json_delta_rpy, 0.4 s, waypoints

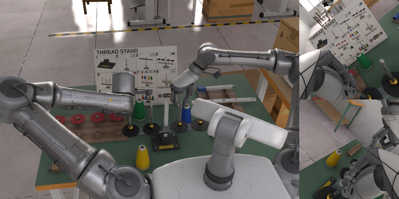R 555 -27 225, 0 -2 -100, -27 96 -1, 0, tips 17 43 134, 26 60 135, 7 56 134, -11 44 63. L 553 186 226, -1 1 -100, -100 4 1, 0, tips 17 -42 134, 25 -56 135, 6 -59 136, -11 -44 63. Base. Camera -358 210 1028, 76 -9 -64, -12 -99 -1

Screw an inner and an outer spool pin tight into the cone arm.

{"right": {"position": {"x": -1.7, "y": 0.5, "z": 0.4}, "rotation": {"roll": 0.4, "pitch": -0.2, "yaw": -41.3}, "grip": 0.01, "thumb": {"thumb_x": 0.0, "thumb_y": 10.2, "thumb_z": -3.2}, "index": {"index_x": -1.9, "index_y": -6.1, "index_z": -2.0}, "middle": {"middle_x": 0.0, "middle_y": -1.1, "middle_z": -0.5}, "ring": {"ring_x": 0.0, "ring_y": 2.5, "ring_z": -2.7}}, "left": {"position": {"x": 0.6, "y": 3.3, "z": 0.7}, "rotation": {"roll": -0.7, "pitch": 0.0, "yaw": -41.3}, "thumb": {"thumb_x": -0.1, "thumb_y": -9.6, "thumb_z": -2.9}, "index": {"index_x": -0.9, "index_y": 2.8, "index_z": -1.1}, "middle": {"middle_x": 0.1, "middle_y": 7.1, "middle_z": -3.8}, "ring": {"ring_x": 0.0, "ring_y": -1.2, "ring_z": -2.9}}, "base": {"forward": -0.1, "left": 0.1, "turn_left": 0.0}}
